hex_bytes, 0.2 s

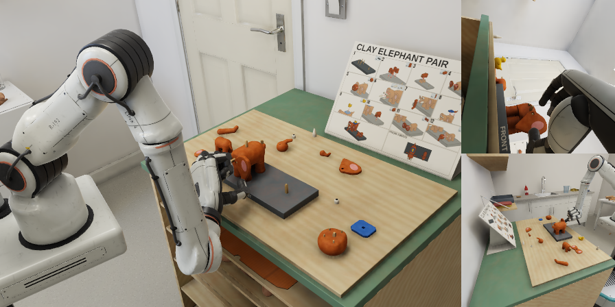R -63 633 956, 62 22 76, -53 -60 60, 33, tips 20 29 161, 22 106 163, 9 61 102, -14 57 88, -31 57 79. Base. Camera 730, -6 52 85, 99 11 0

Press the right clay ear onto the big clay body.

8158087A1800800800BFE8127FC8028008008008008028108017FF80E800800800800800800
